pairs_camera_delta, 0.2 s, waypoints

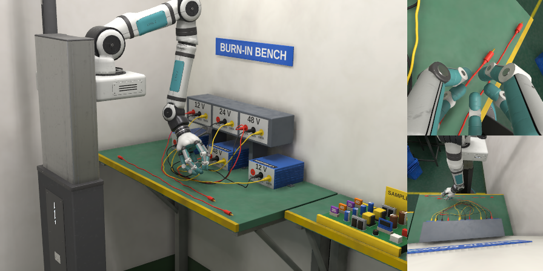R -13 129 2110, 42 87 -27, -87 30 -39, 26, tips 0 -21 147, 20 -7 146, 12 17 146, -13 17 147, -20 -7 147. Base. Camera 752, 1 -97 -25

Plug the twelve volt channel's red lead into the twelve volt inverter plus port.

position x=+2 y=+17 z=-17 rotation rx=-0.1 ry=+3.4 rz=+0.9 thumb thumb_x=+0 thumb_y=+0 thumb_z=+0 index index_x=+1 index_y=+0 index_z=+0 middle middle_x=+0 middle_y=+0 middle_z=+0 ring ring_x=+0 ring_y=+1 ring_z=+0 little little_x=+0 little_y=+0 little_z=+0 | base forward=+0 left=+0 turn_left=+0.0
